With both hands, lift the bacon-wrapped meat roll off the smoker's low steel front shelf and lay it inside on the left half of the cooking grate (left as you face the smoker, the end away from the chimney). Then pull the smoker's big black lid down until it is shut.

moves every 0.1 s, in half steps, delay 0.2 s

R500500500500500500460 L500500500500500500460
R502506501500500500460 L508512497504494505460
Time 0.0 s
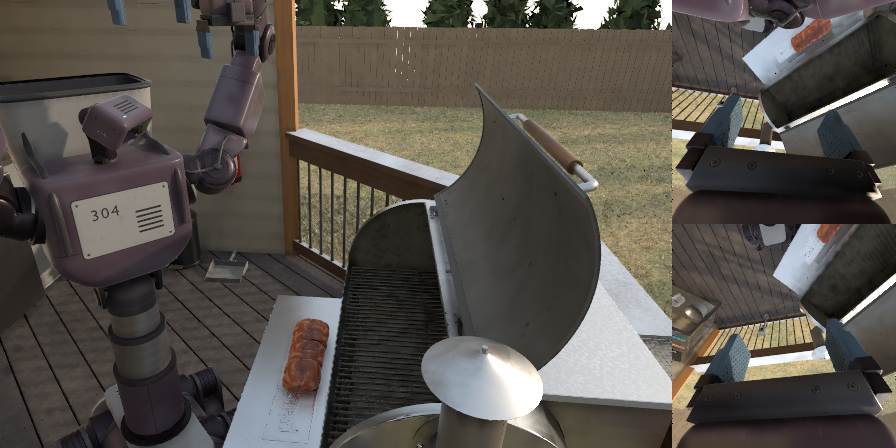C526 R422513461500600500577500563094e346506444 L441533517500600500578500563094e443530592

R504514502503498499460 L521530491509484514460e539508491
R507528504504498497500 L540558485517470524500e581520484
R512542502506496497460e496508464 L556586480525456534460e599532479
R518552505506496497460e500512457 L561608482535444541460
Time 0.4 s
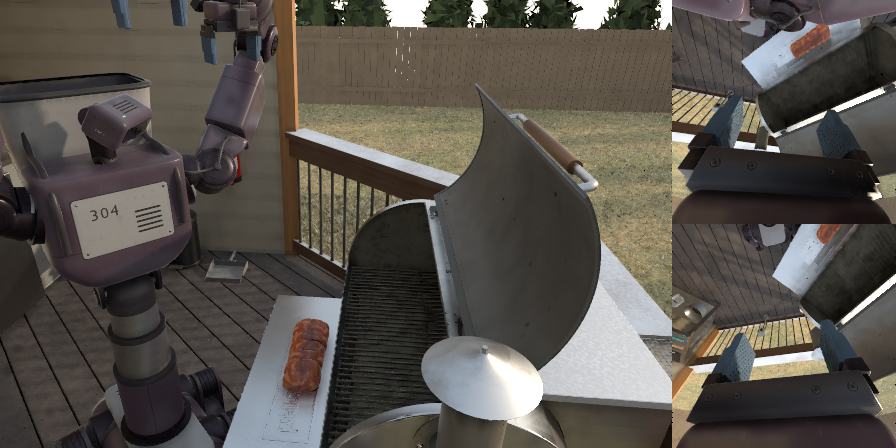C526 R422516462501600501577498564067e346506443 L444538515491599505571502571077e451532590

R515558506509494496460e499512459 L555618486541436546460
R511558508507494495460 L543620495547432547460e554530492
R511562510507494495460e502516458 L532622503553432546460e566544494
R518564509507496495463e508520450 L525618508556434543469e556540496
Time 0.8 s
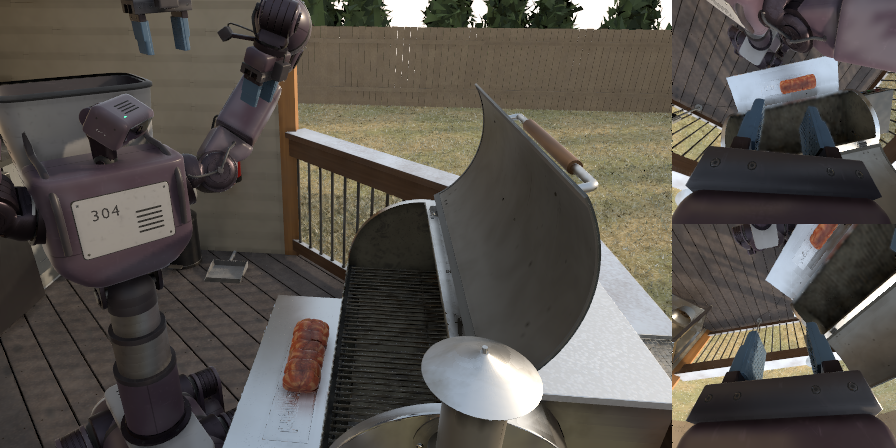C526 R425527463504600506574493567037e345508436 L455560512457588521535495593031e464538587

R521566507510494494500e507518456 L519612507561434543500e534524495
R517566507510494494500 L505602512564436542500e517508489
R509564509510494494500 L494592515566440541500e526520493
R512566511510494494500 L493584519572444540500e528518490
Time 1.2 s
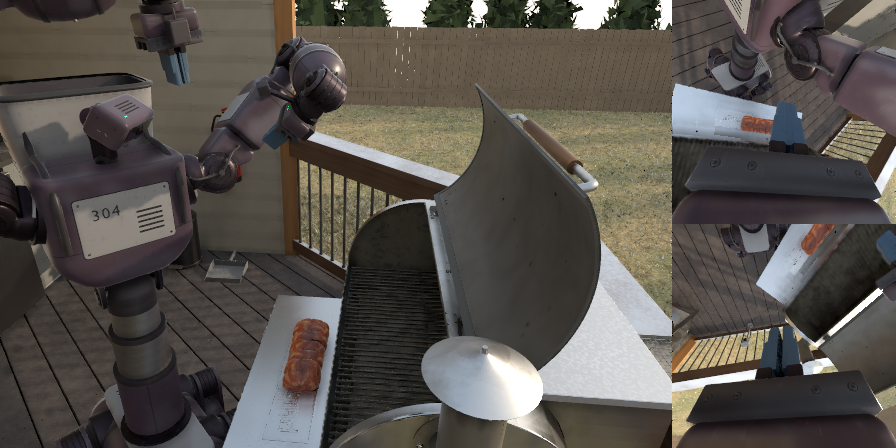C526 R429540464508599512571486569000e346512428 L459583514423559524498460591000e473543586

R520570508510494494500 L496580516574448541500e522506480
R523576508510494494500 L495574513576450540500e515492467
R517576507510494494500 L489566512578454541500e524510476
R515578510510494494500 L489562512578458541500e532528490
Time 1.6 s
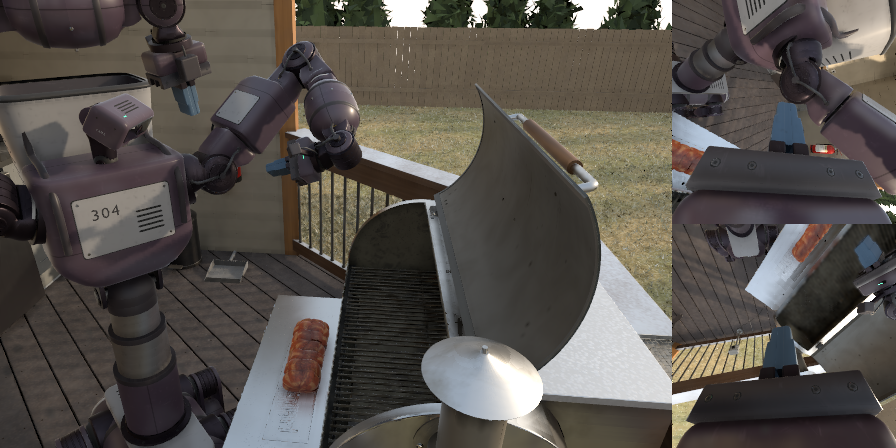C526 R433554466511598519568479570000e348514422 L458599517404523512487418556000e477545582

R519580512510492494500 L495560513579460543500e534532491
R523584512511492492500 L502560510581462544500e532524483
R520586508511492492500 L502558510581466547500e531526480
R519586507513492493500 L502558510581468547500e529532484
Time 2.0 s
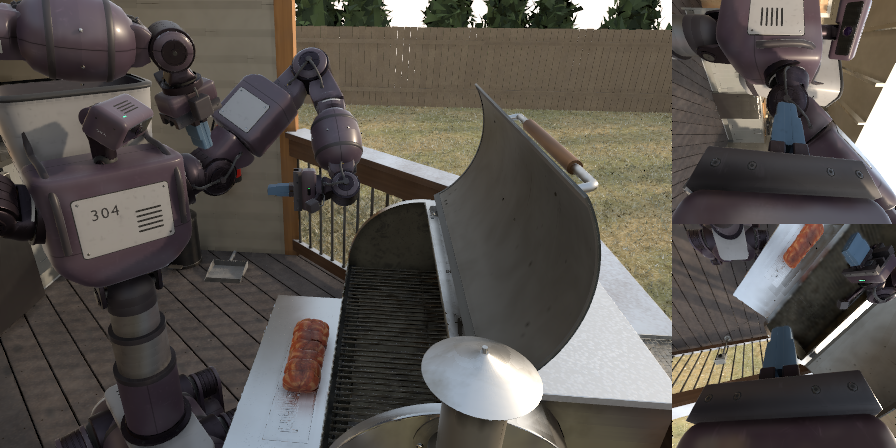C526 R437570468514595526563471572000e353519417 L457612519401493488507400502000e484550579

R521588511513492493500 L507560513581470549500e529536492
R525592513511492492500 L512564515580472551500e528540499
R523596512512492490500 L516568517580474553500e525546504
R523598512514492491500 L517572523579476557500e520548513
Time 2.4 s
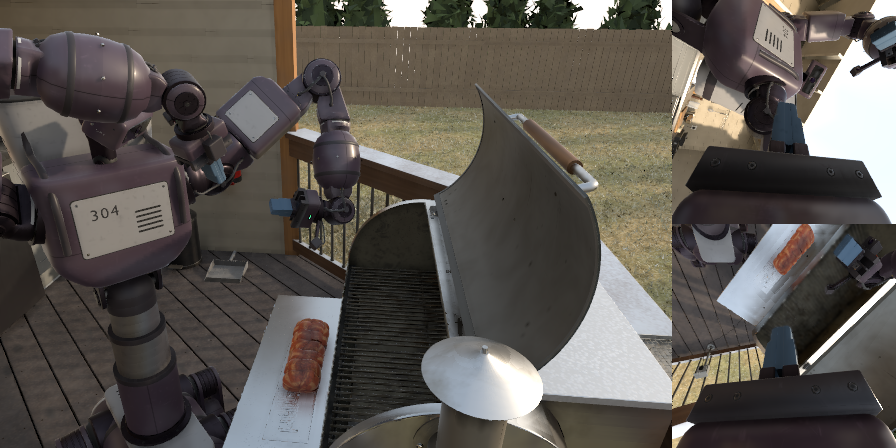C526 R441588470517592535557462573000e360525412 L459624522413475458544422456000e490557578

R523600512514492491500 L520576526578476559500
R525602513514492491500 L523580534575476559500
R525606513514490491500 L523584542575476559500
R525610513514490490500e559576474 L524588553574474561500e493544553
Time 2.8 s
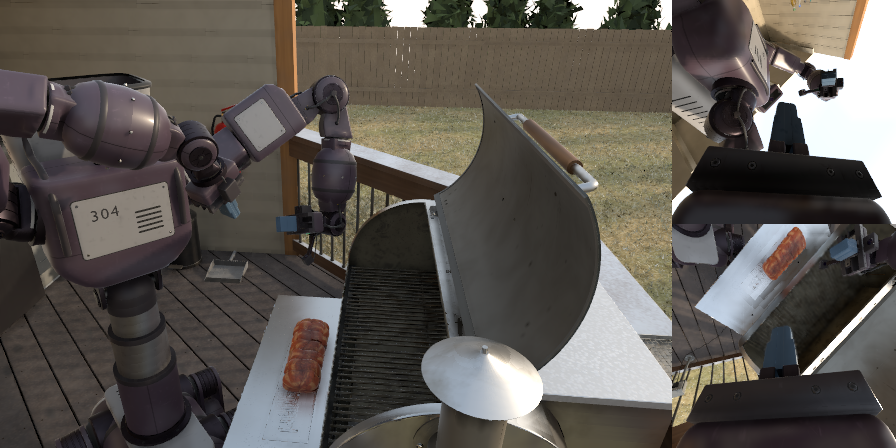C526 R446608473521587544550452572000e371536406 L463639527433474430574477437000e493567582

R527614514514490490500e562584476 L523592559573472563500e483540559
R530620516515490488500e562598476 L526594572570470564500
R532624517517488489500e560618472 L526596584570468566500
R531628514517488489500e554632474 L524596596568466565500
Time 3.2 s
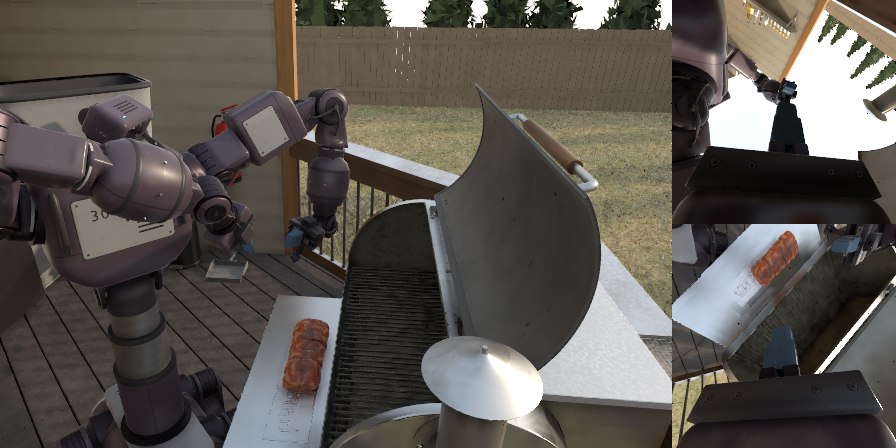C526 R452631476523581554541441570000e383553401 L468657539457491410581540457000e491576593

R529626513517488489500e544642476 L521594606564464563500
R527622517517490489500 L521586615562464559500
R527618517516490490500 L522578622559462556500
R528616515514490490500 L522570627555460551500
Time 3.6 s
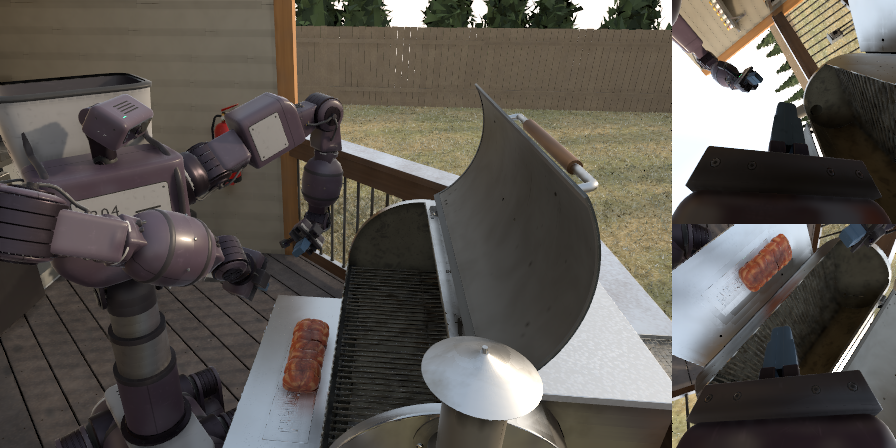C526 R458656479524572565531431565000e392582396 L473676560478519404558581503000e488581599

R528612512514490490500 L522562631550460547500
R526606516514490490500e496650512 L522552635548460541500
R524600515514492491500e489644521 L523542634545460535500e494508511
R521582511511494492500e483628525 L522530613537466528500
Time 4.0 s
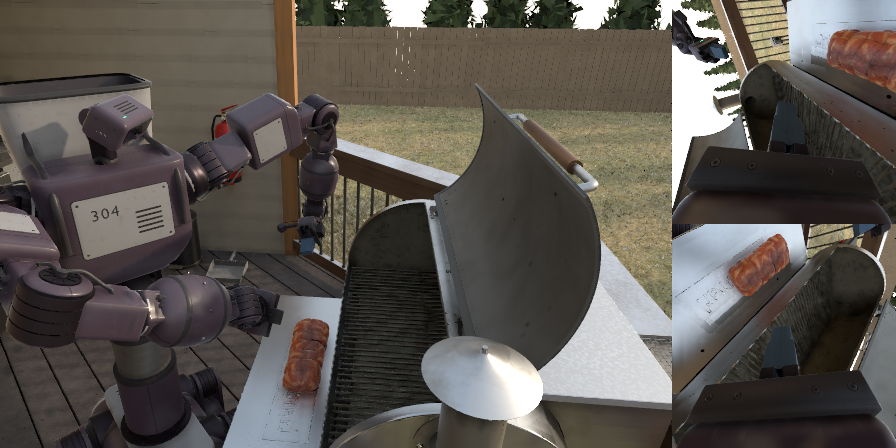C526 R463679481523563574521422559000e393614395 L477688586493547412523586545000e485583604

R515564506507496495500e482602522 L520520587527474521500
R510536503505496496500 L511510557519484512500
L504504522
R502502501 L503500504503498499500
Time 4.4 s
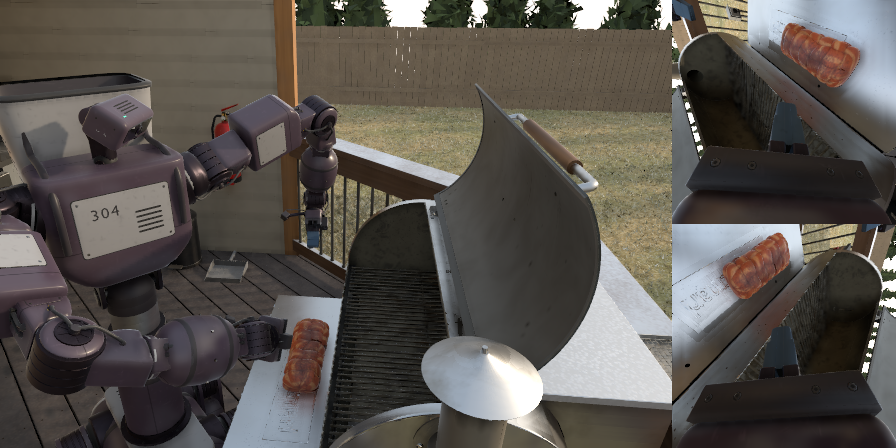C526 R466693483522557579516418555000e390635400 L481693604500564423500577564000e484584605

hold
R500500500 L499500497500500500500
hold
R500506500e496514500 L498506499
R500516500e492536498 L500516500e503518499
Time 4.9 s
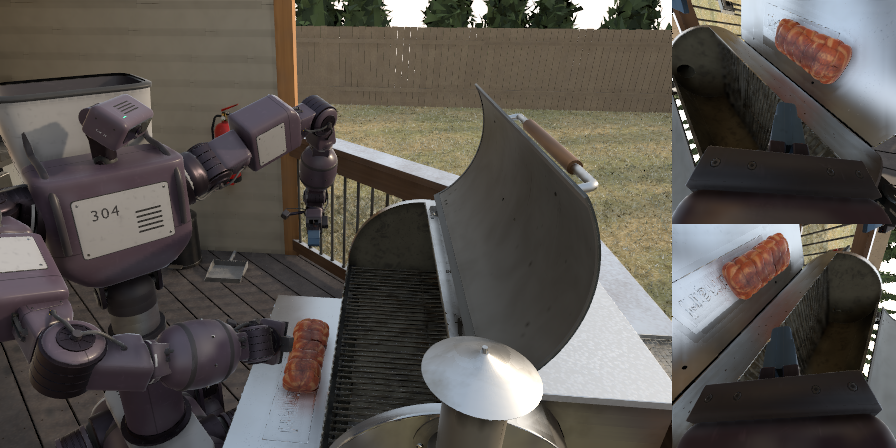C526 R467693483522557579516418555000e390635400 L481693605500565424500576565000e484584605

R500530500e490556497 L500530500e505532496
R500542500e494566495 L500538500e506542492
R500550500502500501500e494574495 L501548498502500501500e509550491
R499560502e495582497 L499556502e507556495
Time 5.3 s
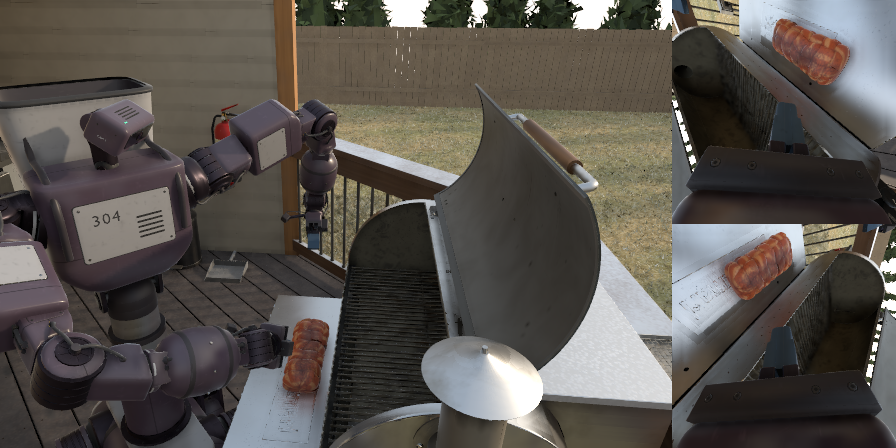C526 R467698483522557579516418555000e389645400 L481698605500564423500577564000e485589605

R500554500e498572495 L501552498e508554493
R499550502e503564490 L499546502e510552489
R500542500e506556485 L500542500e512550486
R499546502502500501500e507560486 L500544500501500503500e512552486
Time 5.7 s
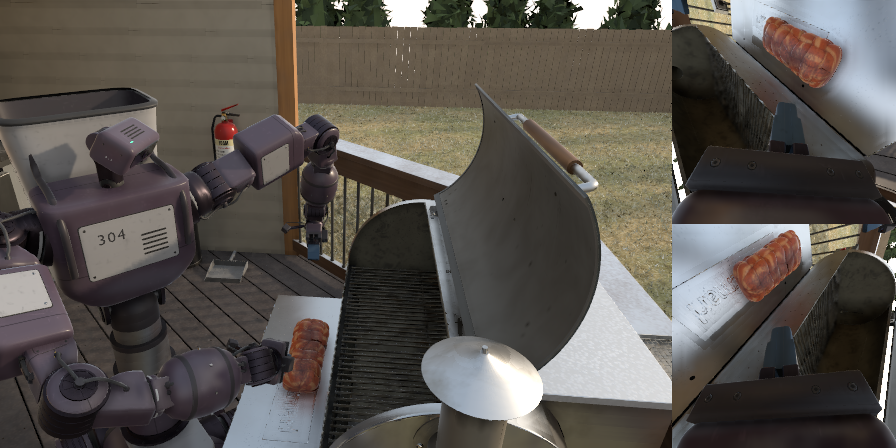C526 R466709483522557579516418555000e388659399 L481708605500565424499576565000e486600603

R500548500e508560484 L500544500e515552485
R499546502e509558482 L499542502e516552483
R500546500e510558480 L499542502e516552483
R500542500502500501500e513556480 L500542500e516552483
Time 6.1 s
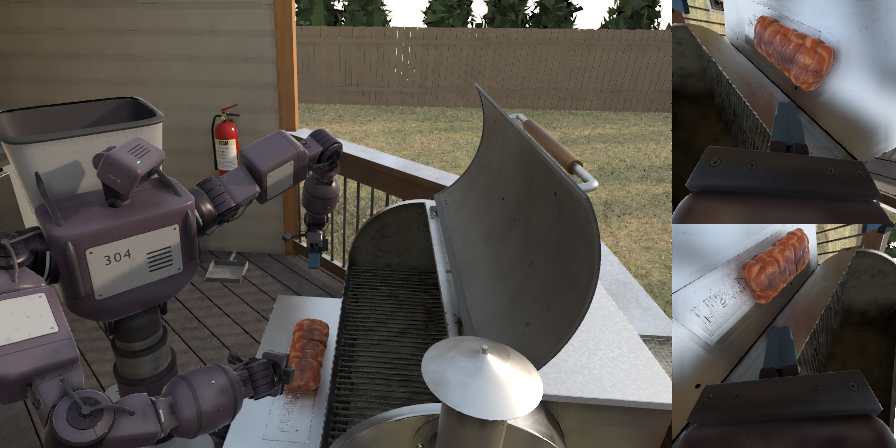C526 R466719483522556580516417554000e390671395 L481717605499565424498576565000e489611600

R500544500e514558478 L500544500e516554483
R500544500e517558477 L500544500e516554482
R499546502e517560477 L500544500e516556482
R500542500e517558475 L501544498e516556482
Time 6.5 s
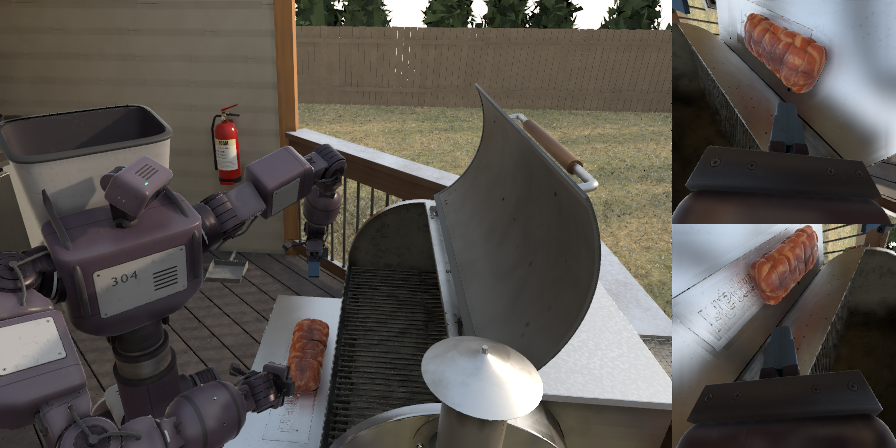C526 R466728484522556580517417553000e392683391 L481726605499566424499576566000e492622597

R500544500e519558476 L500544500e516556482
R500544500e519560476 L500544500e514558482
R500540500e519560476 L500542500e514556482
R500538500e519560476 L500544500e513556484
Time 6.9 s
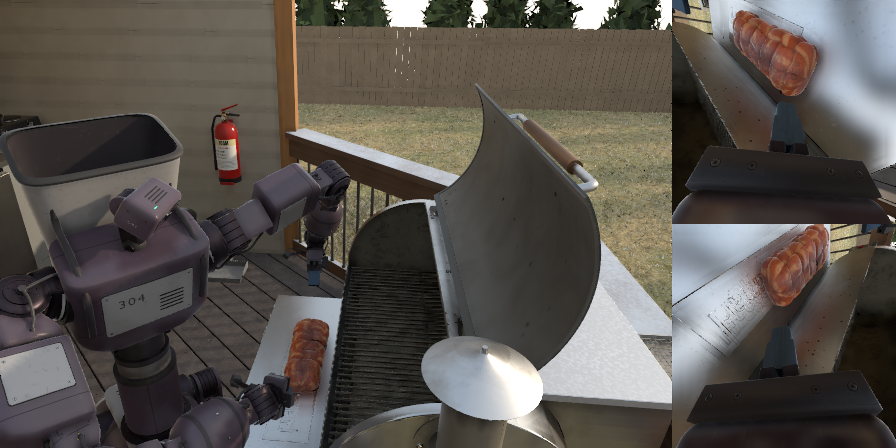C526 R466737483522556580517417553000e396695387 L481735605499565424499576565000e495633593

R501538498498500499500e519562476 L500544500e512556486
R501534498e519564476 L501540498499500497500e511556483
R501522498498500499500e517556480 L501528498e511546483
Re511534488 L502518496498500499500e505528491
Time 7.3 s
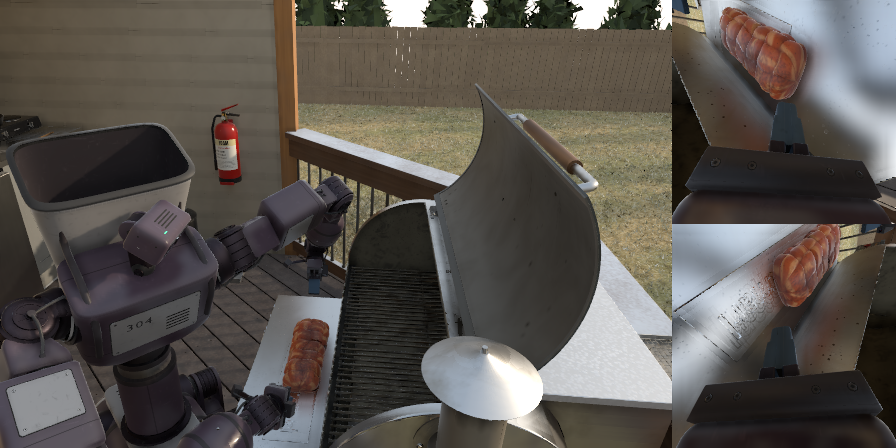C526 R466745483522557579517418554000e400707382 L481743605499565424499576565000e497645590

R501498498496500498500 L501506498498500499500
hold
hold
R500506500502500501500 L500502500
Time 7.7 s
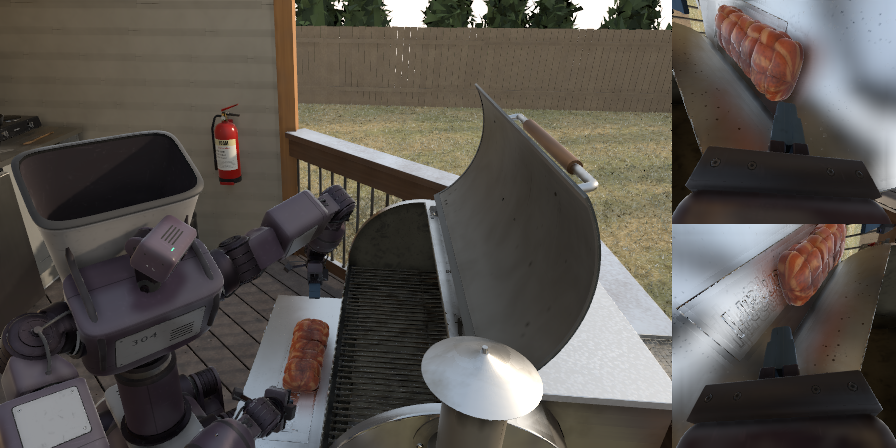C526 R467745483523558578516419556000e402711380 L481745605500564423500577564000e498648589

hold
R501502503 L499502502
R504512513500502500500 L501510498
R508524527497506501500 L501522494
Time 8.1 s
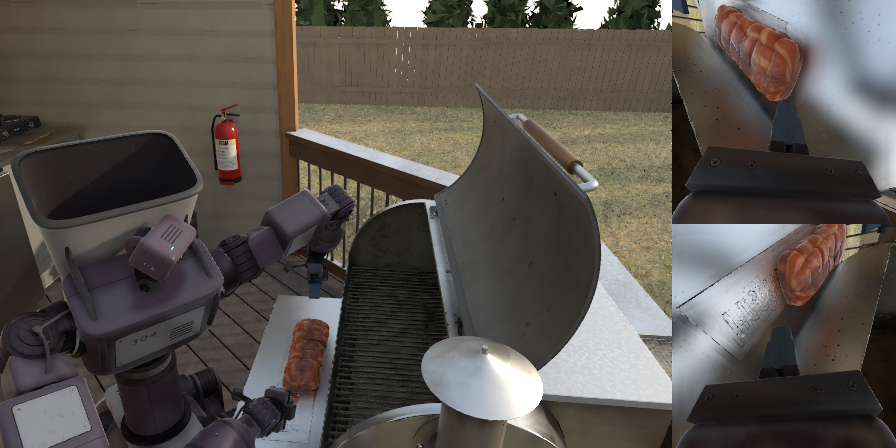C526 R467745483523558579516418555000e401711380 L481746605500564424500576564000e498648589

R514538546495508502500 L500540491
R520548558494512503500 L499550488
R521560567494514503500 L500558487
R522562570492514503500 L500560482500500500500
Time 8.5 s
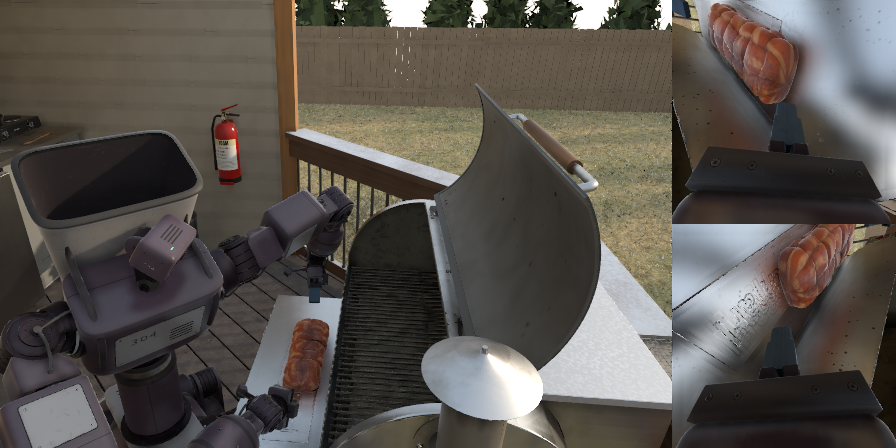C526 R469752491526560576520420557000e405715388 L481752603500564423500577564000e496652591

R518560568493510501500 L500560475
R514552559495508502500 L499556468
R509542543 L498544470
R503530529 L497528476
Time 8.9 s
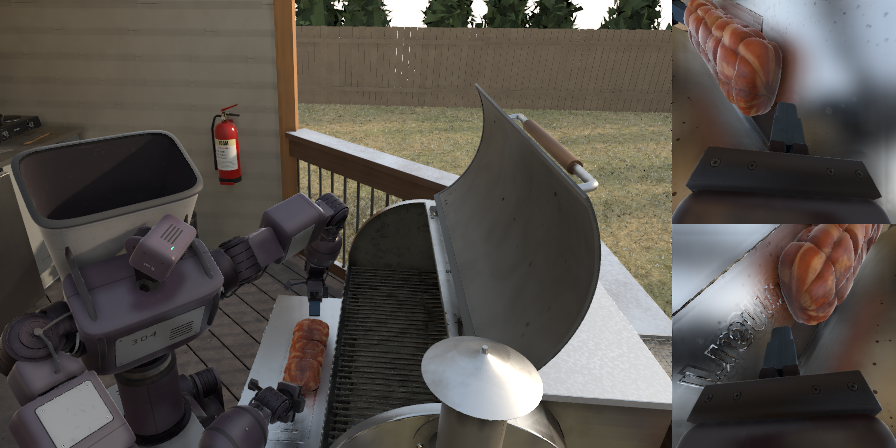C526 R474765505531564570526423558000e408722402 L481765597500564423500577564000e493658594

R501516516 L498514486
hold
hold
hold
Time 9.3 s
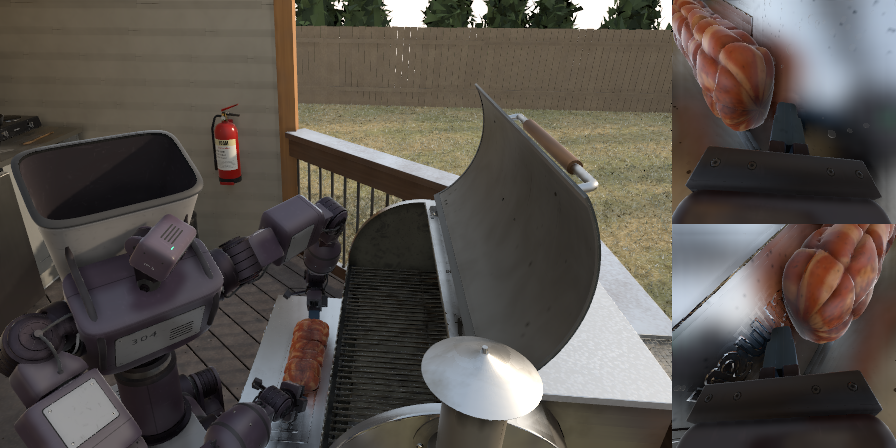C526 R474768508531564570526423559000e408724407 L481768595500564423500577564000e493660594

R501496507 L500498491
R502492517 L498494483
R502494526 L498494478
R502498526 L496498478
R501500528 L498500474
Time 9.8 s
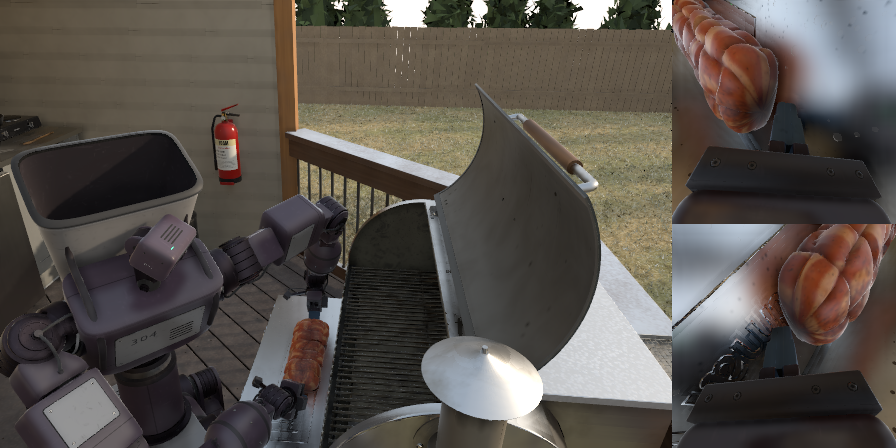C526 R474767510531564570526423558000e409724409 L481767593500564424500576564000e494659593

R502500530 L498500474
R503500533 L499500472
R502498535504500497500 L499500468496500500500
R500488530514500494500 L499492472485500499500
